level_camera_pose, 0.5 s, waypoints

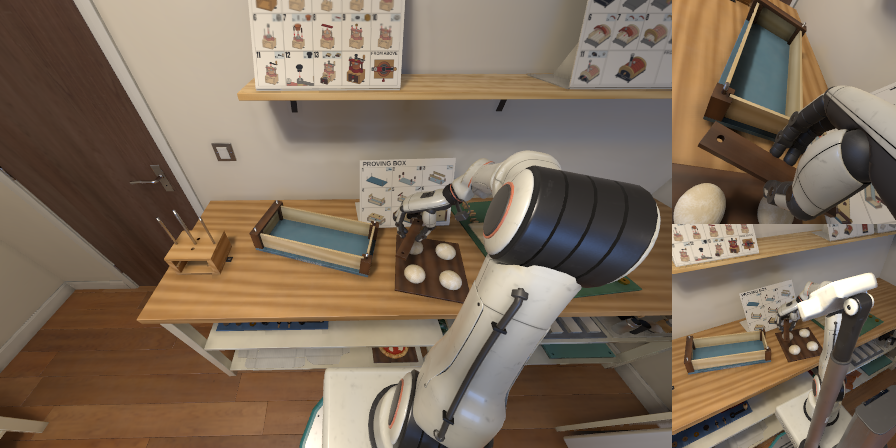R 265 580 548, 2 100 -3, -84 3 54, 30, tips 21 37 177, 34 88 178, 8 89 177, -14 60 80, -31 60 72. Base. Head 0 44. Camera 1615, 0 69 72, 100 0 0
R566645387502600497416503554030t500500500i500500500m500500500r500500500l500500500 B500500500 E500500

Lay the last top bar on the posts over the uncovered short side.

R533642393500600496406502533015t504534489i498483495m499485494l501500500
